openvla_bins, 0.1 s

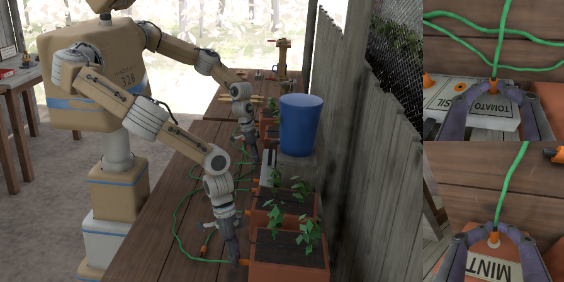R 70 336 1101, 22 95 22, 14 -25 96, 1, tips 0 -6 144, 0 11 145. L 192 87 1649, 29 92 27, 11 -32 94, 7, tips 0 12 145, 0 -12 146. Base. Camera 809, 0 -91 -41

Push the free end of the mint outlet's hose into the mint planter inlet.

128 128 128 128 128 128 0 128 128 128 128 128 128 128 128 128 128 128 128 0 128 128 128 128 128 128 128 128 128
